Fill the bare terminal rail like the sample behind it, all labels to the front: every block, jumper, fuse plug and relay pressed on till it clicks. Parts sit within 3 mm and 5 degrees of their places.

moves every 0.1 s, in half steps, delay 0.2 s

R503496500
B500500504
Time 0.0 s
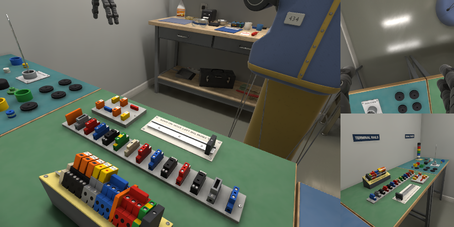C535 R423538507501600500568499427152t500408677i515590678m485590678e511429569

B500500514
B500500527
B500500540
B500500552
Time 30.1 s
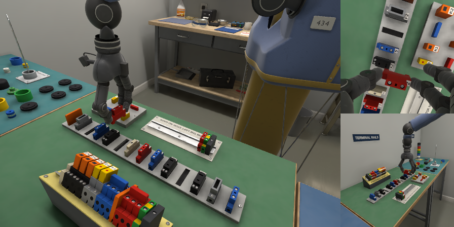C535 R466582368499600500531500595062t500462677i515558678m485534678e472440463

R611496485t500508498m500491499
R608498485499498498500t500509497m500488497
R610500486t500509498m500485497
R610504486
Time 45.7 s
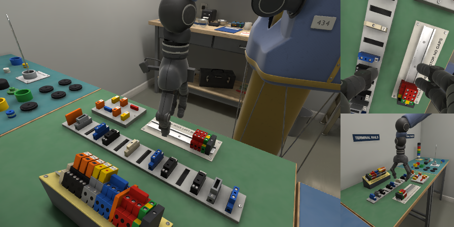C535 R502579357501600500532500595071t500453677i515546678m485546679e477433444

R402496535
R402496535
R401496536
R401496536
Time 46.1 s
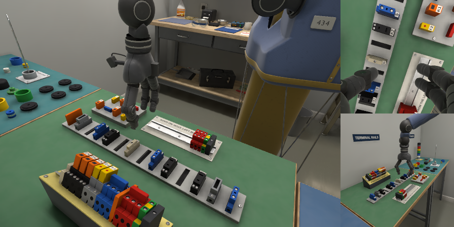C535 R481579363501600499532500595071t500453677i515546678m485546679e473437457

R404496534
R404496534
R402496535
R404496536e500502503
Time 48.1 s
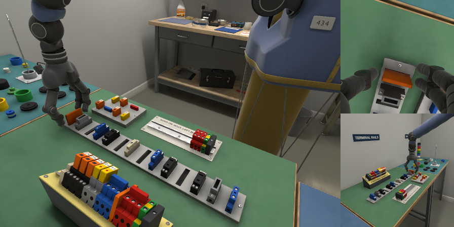C535 R422596382501600500532500595071t500453677i515546678m485546679e467451467

hold
hold
hold
Rt500511500i500513500m500487500
hold
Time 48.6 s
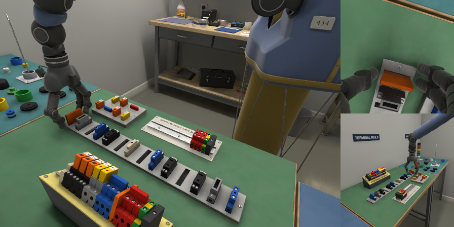C535 R422597382500600500532500595071t500453677i515546678m485546679e467452467

Rt500510500
hold
Rt500504500m500494499
Rt500506499m500491498
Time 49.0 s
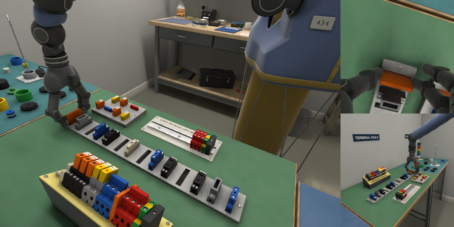C535 R422598382500600500532500595062t500462677i515557678m485536679e467452467

Rt500508499m500488497
Rt500509498m500486496
Rt500510497m500484495
Rt500511497m500482495
hold
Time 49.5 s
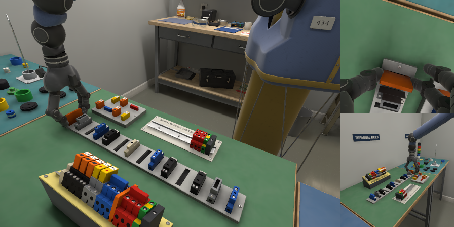C535 R422598382500600500532500595061t500463677i515558678m485535678e467452467

hold
R503476500
R506452501
R523432497
R546428494
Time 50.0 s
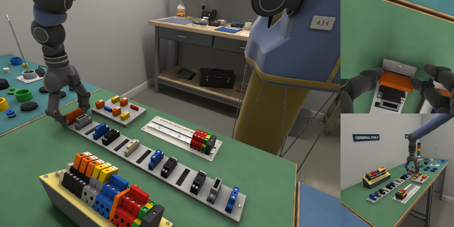C535 R422596382500600500532500595061t500463677i515558678m485534678e467451467

R577450487
R597480481
R609496479
R609498479
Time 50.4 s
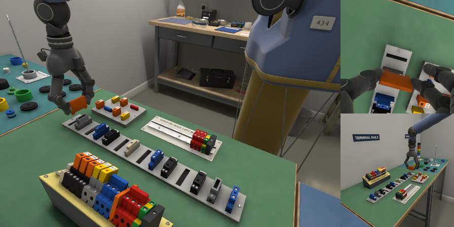C535 R431584381500600499532501595061t500463677i515558678m485534678e471443470

R609498479
R611498478
R611496478502498499500
R609496479
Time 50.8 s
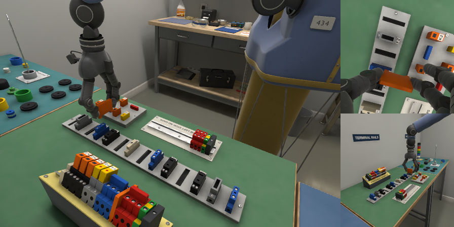C535 R454584376499600500532500595061t500463677i515558678m485534678e471442471

R609496479
R609498479
R609498479
R608498478499498498500
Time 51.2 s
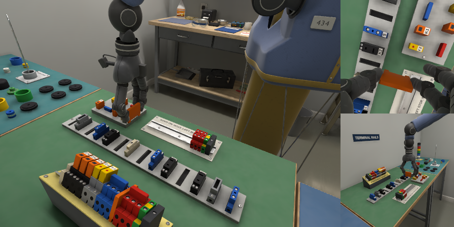C535 R477583372499600501531500595061t500463677i515558678m485534678e471441465

R609502479
R609508479
R603520479
R593530482
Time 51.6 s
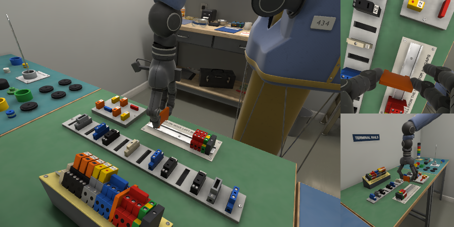C535 R500584368499600501531500595061t500463677i515558678m485534678e473438454

R564540487
R533542494
R510526497
R503508500
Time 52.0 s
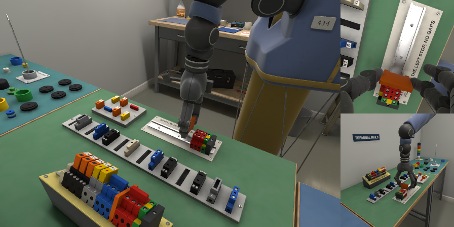C535 R519590364499600501531500595061t500463677i515558678m485534678e476437436

hold
R501496502499500498500
hold
hold
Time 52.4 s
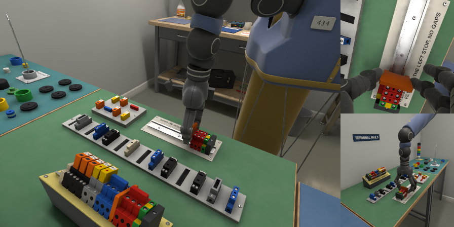C535 R520594364499600500531500595061t500463677i515558678m485534678e475439434

R503498500
hold
R506498501500500503500
R507498499502500506500
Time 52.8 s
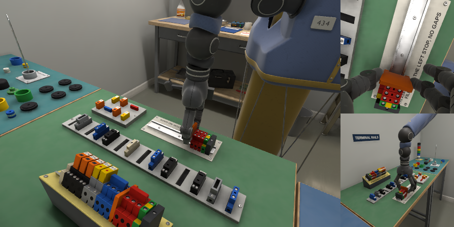C535 R520594364500600500531500595061t500463677i515558678m485534678e475439434

R509502498502500506500
R507504497
R506504498
R503504500
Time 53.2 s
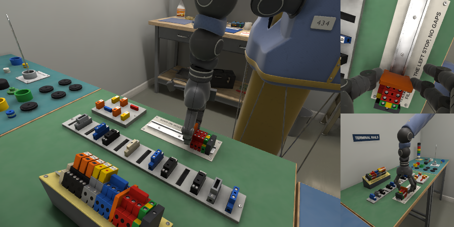C535 R521595363497600501531500595061t500463677i515558678m485534678e477437430

R504504502
R504502502
R503500500
hold
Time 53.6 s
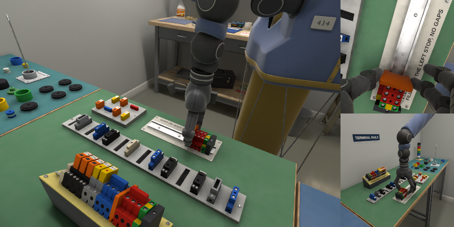C535 R521596363497600501531500595061t500463677i515558678m485534678e477438428

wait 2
Rt500490500i500486500m500515500
Rt500485500m500523499
Rt500481499m500524499
Rt500492500m500511499
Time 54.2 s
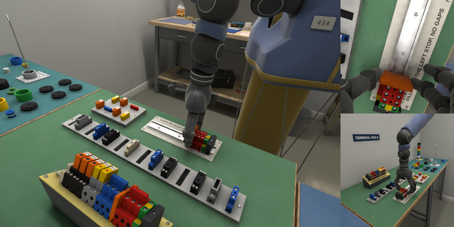C535 R521597363497600501531500595061t500462677i515556678m485535678e477438428

Rt500502500m500496500
Rt500507500m500490501
Rt500506500m500491501
hold
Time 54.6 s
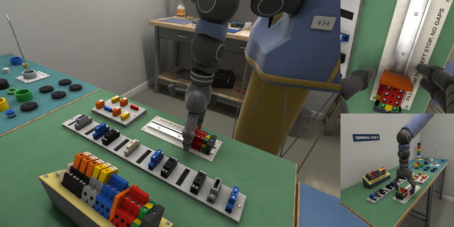C535 R521597363497600501531500595079t500448676i515545678m485554677e477438428

Rm500497500
hold
hold
R503478500499502498500
R501460502
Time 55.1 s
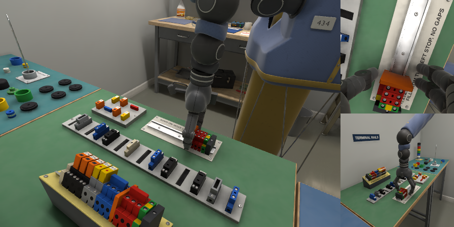C535 R521597363497600501531500595069t500453676i515545678m485545678e477438428

R499446498499502496500
R496448488499502496500
R486464470
R479484458
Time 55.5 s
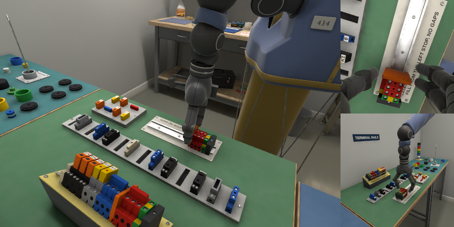C535 R521590362499600500532500595069t500454676i515545678m485545678e477436434

R480500459
R486506470500500500500
R492510486
R499512498
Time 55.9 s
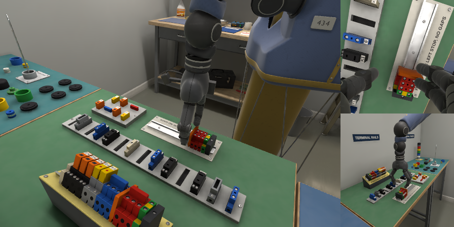C535 R517586355500600500532500595069t500454676i515545678m485545678e478434432

R501516502
R501520502
R500524500m500499502
R501526502
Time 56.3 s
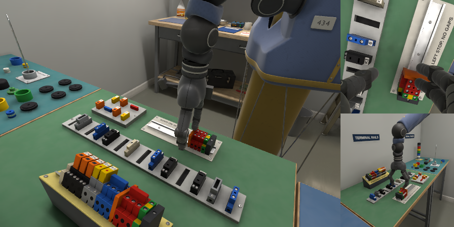C535 R516588353501600501532499595069t500454676i515545678m485545677e478435430

R501524502m500499504
hold
Rm500499505
Rm500498506
